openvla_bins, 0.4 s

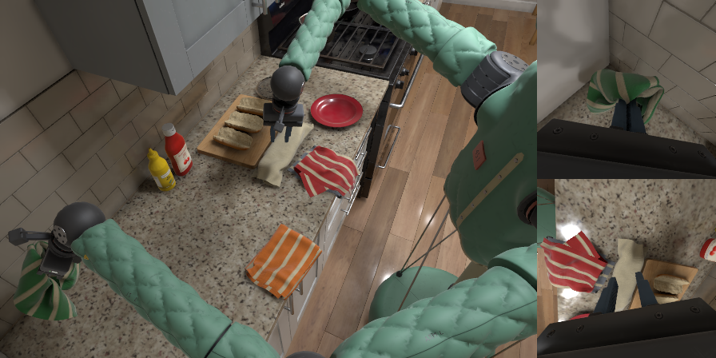R 34 -127 1060, -7 57 82, -100 -2 -7, 32. L -492 192 776, -65 50 56, -4 -77 64, 4. Base. Camera 1366, -8 -64 -76

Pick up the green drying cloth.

128 128 128 128 128 128 74 131 75 90 129 130 145 2 128 128 128
